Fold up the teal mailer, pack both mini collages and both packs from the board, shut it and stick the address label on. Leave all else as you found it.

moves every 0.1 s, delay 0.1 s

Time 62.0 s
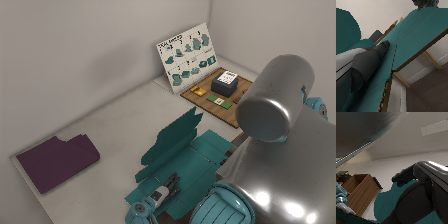C543 R556740415406517471484401495096t515488623i521606624m504606625e635713391 L497764400521591535451541423030t556396574i526356597m505346602e494712301

R485495502
R494490500500500497500e509496499 Li495517515m503532523
R495486500502499492500e522491502
R492484500504498487500t499503501e528488506
R488482501504498483500
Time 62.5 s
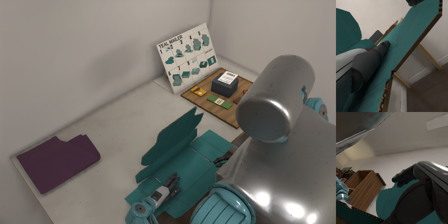C543 R551737416408525471476403493096t516485622i521606624m504606625e638712391 L497763400521591535451541423030t556396574i526357597m505347602e494712301

R485482502505498480500e521489507 Lm503531523
R482485504506498477500t499505502e518491515
R480489505506499474500t498506502
R480493506506500473500t498507502
R480496506506501474500e508495548
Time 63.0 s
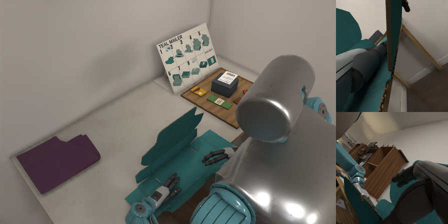C543 R543731417430566473436425482096t517487623i521606624m504606625e651705403 L497763400521591535451541423030t556396574i526357597m505347602e494712301

R480498506506502474500e496500544 Lm503530523
R482502506506503474500t497505501e484506536
R483505507505504474500 Lm503530523
R484507507505504474500t497504501
R484508508504505474500 Li496517514m503530523
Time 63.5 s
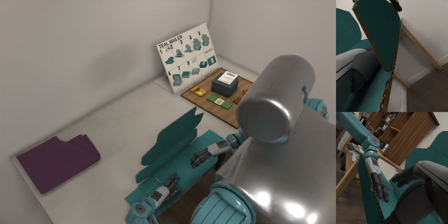C543 R536733419466592483409463481096t516489623i521606624m504606625e642710419 L497763400521591535451541423030t556396574i526357597m505347602e494712301

R487510509503505475500t497503501
R489511508503505476500
R489512508502505476500 Li496517515
R491514509501509475500t497505501 Li495518515
R495518511500517475500
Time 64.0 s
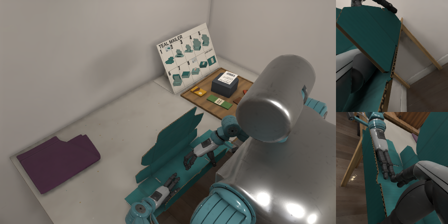C543 R533738424506599489400505492096t515488623i521606624m504606625e619717425 L497763400521591535451541423030t556396574i527357597m505346602e494712301

R499520509499519478500 Li495518516
R502520504499511484500
R502516500499503489500t499503501 Li496518516
Li496517515
Rt500504501 Lm502529523
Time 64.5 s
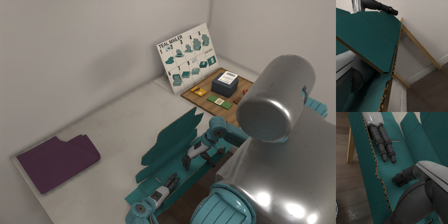C543 R533742426525596487404526510096t513489623i521606624m504606624e610718425 L497763400521591535451541423030t556396574i527357597m505347602e494712301

Rt501504501m500501501
hold
Rt501503500
Li496517516
Rt501503500 Lm502530523
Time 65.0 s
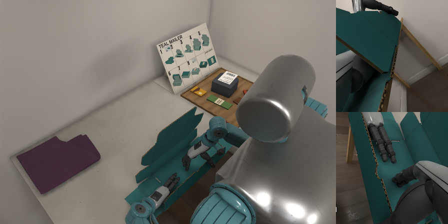C543 R533742426524596487404525510096t515491623i521606624m504605625e610718425 L497763400521591535451541423030t556396574i527356597m505346602e494712301

Rt500504501
Rt500503501m500502502 Li496516515
hold
Rt499501500
Rm500503501 Li496516514
Rt499502500
Rt499503501
Rt499503501m500504500 Li496517515
Rt498500500 Lm502530522
Rt499502500
hold
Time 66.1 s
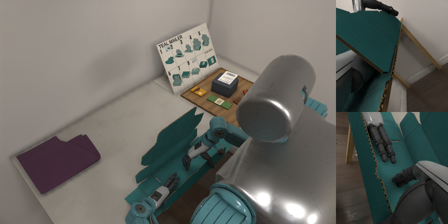C543 R533742426523596488404524510096t516494624i521606624m504606625e611718424 L497763400521591535451541423030t556396574i526356597m504347602e494712302

Rt499503501
Rt499503501m500504500
Rt498500500
Li497517515
hold
Rt499501500m500505500 Lm502529523
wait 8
Rm501506500
hold
hold
Rt500501500 L498510494
Rt500501500 L498496495m502530522
